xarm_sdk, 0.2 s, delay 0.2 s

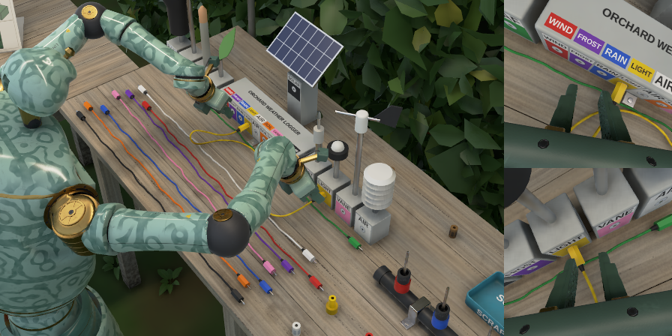R 650 -325 919, 52 -8 -85, -23 -97 -5, 27. L 636 65 918, 49 9 -87, 27 -96 5, 27. Base. Camera -157 -1310 2279, 38 60 -71, 82 -56 -3
right.set_servo_cartesian([650.0, -324.7, 919.1, -176.8, -31.4, -14.9])
right.set_gripper_position(210)
left.set_servo_cartesian([635.9, 65.1, 918.0, 176.5, -29.8, 17.6])
left.set_gripper_position(211)
base.move(0.0, 0.0, 0.0)

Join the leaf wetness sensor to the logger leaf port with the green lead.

right.set_servo_cartesian([647.9, -344.5, 920.3, -171.9, -34.1, -34.2])
left.set_servo_cartesian([628.4, 115.3, 919.2, 173.1, -31.0, 35.6])
base.move(0.1, 0.0, 0.0)
